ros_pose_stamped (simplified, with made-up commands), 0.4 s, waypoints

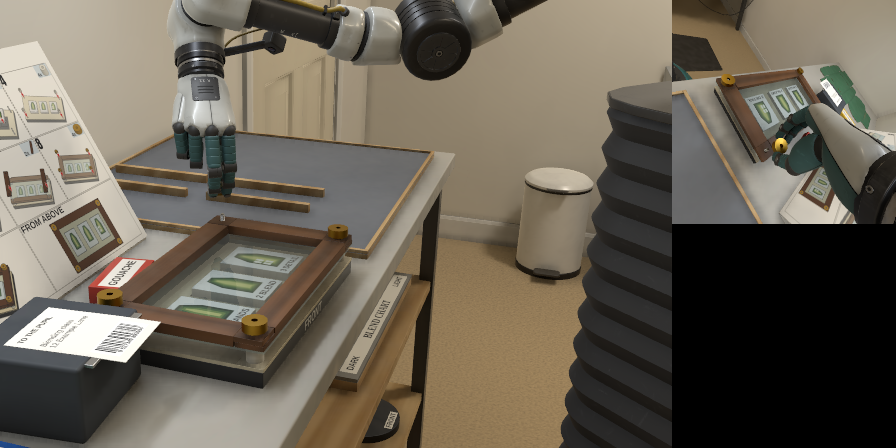R 539 -411 105, 0 0 -100, 36 93 0, 18, tips 15 29 124, 24 62 125, 6 62 125, -11 43 56, -22 42 51. Base. Camera 988 506 434, -53 -77 -35, -83 56 3
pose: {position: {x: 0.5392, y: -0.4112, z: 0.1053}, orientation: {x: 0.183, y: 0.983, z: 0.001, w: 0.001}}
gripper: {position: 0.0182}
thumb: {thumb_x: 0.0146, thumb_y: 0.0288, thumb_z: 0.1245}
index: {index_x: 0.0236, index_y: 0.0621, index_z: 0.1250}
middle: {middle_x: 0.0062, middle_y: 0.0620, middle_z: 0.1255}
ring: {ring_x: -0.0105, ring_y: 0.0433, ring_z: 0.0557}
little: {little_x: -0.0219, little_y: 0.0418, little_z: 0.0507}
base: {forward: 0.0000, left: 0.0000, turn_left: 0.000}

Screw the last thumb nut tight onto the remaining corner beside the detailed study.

pose: {position: {x: 0.5361, y: -0.4111, z: 0.0957}, orientation: {x: 0.185, y: 0.983, z: 0.002, w: 0.000}}
gripper: {position: 0.0034}
thumb: {thumb_x: 0.0149, thumb_y: 0.0409, thumb_z: 0.1215}
index: {index_x: 0.0230, index_y: 0.0574, index_z: 0.1244}
middle: {middle_x: 0.0060, middle_y: 0.0550, middle_z: 0.1225}
ring: {ring_x: -0.0108, ring_y: 0.0437, ring_z: 0.0555}
little: {little_x: -0.0213, little_y: 0.0413, little_z: 0.0511}
base: {forward: 0.0000, left: 0.0001, turn_left: 0.000}
